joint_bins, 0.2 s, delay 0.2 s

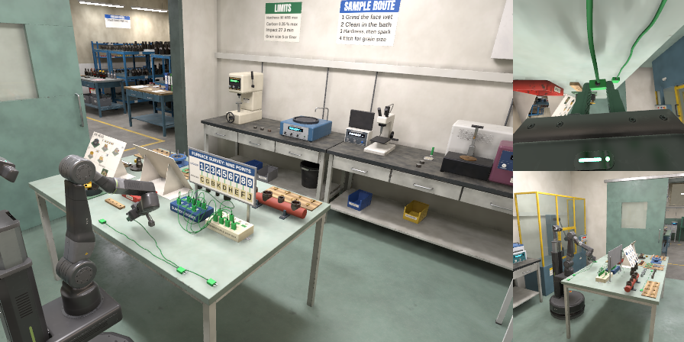R joints -3 16 98 53 74 66, 413 152 75, -3 77 -64, -99 -10 -8, 24. Torso joints 250. Base. Camera -378 -1280 948, 73 58 -36, 63 -77 4

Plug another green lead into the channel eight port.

121 132 109 102 130 115 0 128 128 128 128
